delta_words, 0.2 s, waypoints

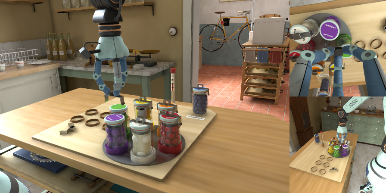R -93 182 663, 0 100 1, -37 -1 93, 13, tips 0 -16 146, 17 10 147, -7 5 143. Base. Camera 366, -1 30 95, 100 4 0

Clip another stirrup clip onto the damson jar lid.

R right 1 down 10 near 27 tipnear 1 ccw 6 close 13t500509496i489488493m502498498 B500500500
